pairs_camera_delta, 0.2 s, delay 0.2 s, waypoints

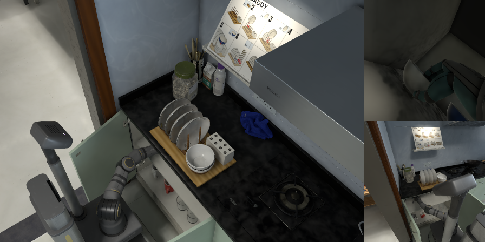R -8 51 2361, 34 3 94, 38 -92 -11, 24, tips 13 21 105, 18 58 105, 4 58 105. Base. Camera 2323, 0 -64 -77

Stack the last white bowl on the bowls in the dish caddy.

position x=+0 y=+0 z=+0 rotation rx=-0.6 ry=-0.2 rz=+0.2 grip=-16 thumb thumb_x=+0 thumb_y=+9 thumb_z=+0 index index_x=+0 index_y=-9 index_z=+1 middle middle_x=+0 middle_y=-8 middle_z=+1 | base forward=+1 left=+0 turn_left=+0.0
